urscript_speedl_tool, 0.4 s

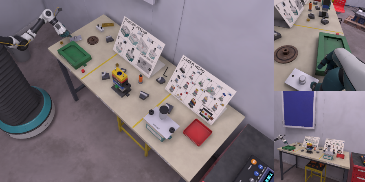R -561 1414 1492, 38 90 22, 50 0 -87, 22, tips 15 21 125, 15 72 125, 6 44 75, -10 40 66, -21 39 60. Base. Camera 1503, 0 84 55, 100 0 0

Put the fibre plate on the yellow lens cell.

speedl(in_tool([-0.011, -0.019, 0.016, -0.08, 0.06, 0.14]), a=5)
rq_move(198)
set_thumb([0.000, 0.000, 0.000])
set_index([0.000, 0.000, 0.000])
set_middle([0.000, 0.000, 0.000])
set_ring([0.000, 0.000, 0.000])
set_little([0.000, 0.000, 0.000])
set_base([0.000, 0.000, 0.000])
